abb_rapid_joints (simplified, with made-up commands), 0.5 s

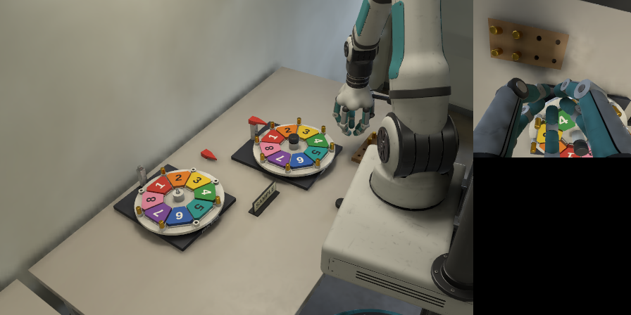R joints 61 23 125 1 32 -100, 264 -366 107, 1 1 -100, 79 61 1, 20, tips 0 -18 146, 17 -6 146, 11 15 147, -11 15 147, -17 -6 146. Torso joints 708. Base. Camera 13 726 912, 40 -67 -63, -89 -46 -7
MoveAbsJ [61.2,23.4,125.3,1.0,31.5,-99.7], v10, fine, tool0;
g_MoveTo 20.3;
Set_thumb [0.0,-17.8,146.1];
Set_index [16.9,-5.5,146.2];
Set_middle [11.1,14.7,146.8];
Set_ring [-10.8,14.8,146.6];
Set_little [-17.2,-5.7,146.4];
Set_torso [708.0];
Set_base [0.0,0.0,0.0];

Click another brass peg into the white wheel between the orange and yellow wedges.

MoveAbsJ [69.5,34.1,116.9,0.0,29.0,-107.2], v200, fine, tool0;
g_MoveTo 20.6;
Set_thumb [0.0,-17.4,146.1];
Set_index [16.5,-5.7,146.2];
Set_middle [11.2,14.6,146.6];
Set_ring [-11.0,14.8,146.7];
Set_little [-16.9,-5.8,146.3];
Set_base [-0.2,0.0,0.0];
